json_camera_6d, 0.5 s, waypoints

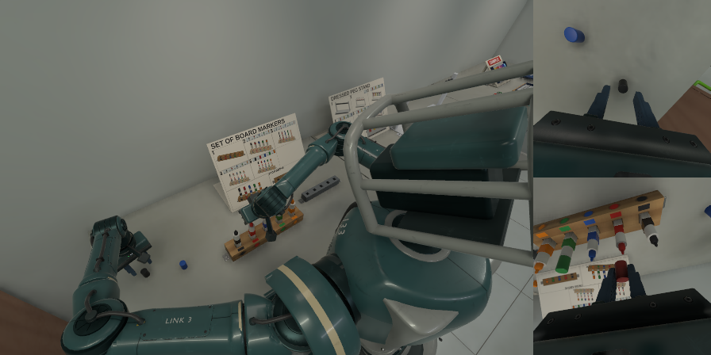R -48 119 786, -29 29 91, -83 39 -39, 20. L -403 283 763, 1 71 70, -66 53 -53, 42. Base. Camera 811, 0 -71 -71
{"right": {"position": [-0.048, 0.119, 0.786], "rotation": [0.471, 0.873, -0.124, -0.833, 0.395, -0.387], "gripper": 0.020}, "left": {"position": [-0.403, 0.283, 0.763], "rotation": [0.750, 0.464, -0.472, -0.662, 0.531, -0.529], "gripper": 0.042}, "base": [0.000, 0.000, 0.000]}

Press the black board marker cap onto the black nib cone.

{"right": {"position": [-0.052, 0.130, 0.790], "rotation": [0.470, 0.874, -0.121, -0.831, 0.392, -0.395], "gripper": 0.014}, "left": {"position": [-0.407, 0.293, 0.774], "rotation": [0.749, 0.468, -0.468, -0.662, 0.529, -0.531], "gripper": 0.042}, "base": [0.000, 0.000, 0.000]}
